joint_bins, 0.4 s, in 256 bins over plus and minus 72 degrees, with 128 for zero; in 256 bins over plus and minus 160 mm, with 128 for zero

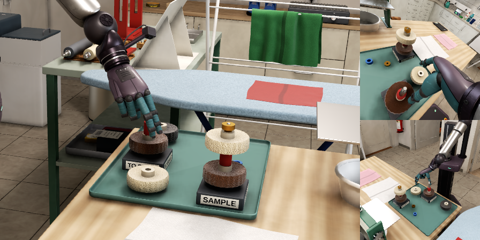R joints -59 31 -59 122 -25 21 109, 496 -28 136, 27 7 -96, 31 -95 1, 96, tips 15 -12 123, 24 105 125, 6 106 126, -10 41 64, -21 39 59. Torso joints 653. Camera 436 -1295 587, 10 94 -33, 99 -9 5

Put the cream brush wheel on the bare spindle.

146 149 128 140 135 78 133 255 128 128 128 128 128 128 128 128 128 128 128 129 127 128 129 128
